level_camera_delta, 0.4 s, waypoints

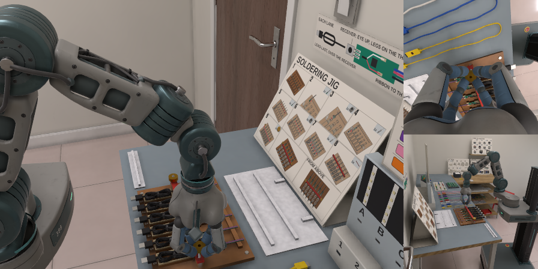R -14 586 509, 0 100 0, -68 0 73, 18, tips 0 -19 156, 19 0 157, 0 18 157, -18 0 157. Base. Camera 1459, -1 53 85, 100 2 0

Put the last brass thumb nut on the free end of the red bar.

R500508500500471500485t500513494i478500488m500476487r522500488 B500500500
